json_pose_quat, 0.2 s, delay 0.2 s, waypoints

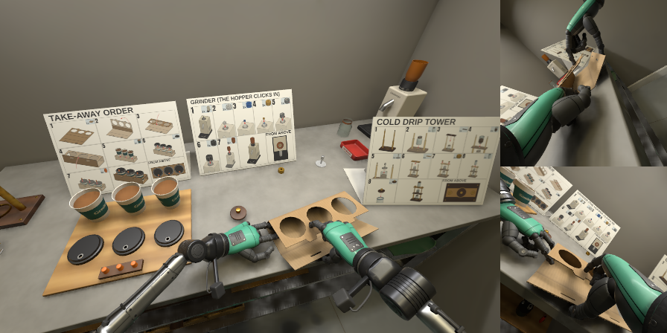R 390 -175 58, 38 16 -91, 85 33 42, 51, tips 15 1 125, 15 91 125, 6 44 74, -10 40 66, -21 38 54. L 405 -14 -23, 24 -36 -90, -39 81 -43, 0, tips 50 -86 78, 18 -117 119, 5 -41 64, -16 -112 119, -18 -39 54. Base. Head 2 37. Camera 118 3 571, 74 2 -67, 3 -100 0
{"right": {"position": [0.390, -0.175, 0.058], "rotation": [0.114, 0.550, 0.807, 0.180], "gripper": 0.051, "thumb": [0.015, 0.001, 0.125], "index": [0.015, 0.091, 0.125], "middle": [0.006, 0.044, 0.074], "ring": [-0.010, 0.040, 0.066], "little": [-0.021, 0.038, 0.054]}, "left": {"position": [0.405, -0.014, -0.023], "rotation": [0.075, -0.223, 0.949, -0.210], "gripper": 0.000, "thumb": [0.050, -0.086, 0.078], "index": [0.018, -0.117, 0.119], "middle": [0.005, -0.041, 0.064], "ring": [-0.016, -0.112, 0.119], "little": [-0.018, -0.039, 0.054]}, "base": [0.000, 0.000, 0.000], "head": [0.031, 0.653]}

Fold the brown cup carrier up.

{"right": {"position": [0.386, -0.163, 0.055], "rotation": [0.104, 0.649, 0.730, 0.185], "thumb": [0.016, 0.002, 0.125], "index": [0.014, 0.089, 0.126], "middle": [0.006, 0.044, 0.075]}, "left": {"position": [0.404, -0.012, -0.036], "rotation": [0.059, -0.227, 0.954, -0.189], "index": [0.018, -0.110, 0.122], "ring": [-0.016, -0.097, 0.124], "little": [-0.017, -0.039, 0.055]}}
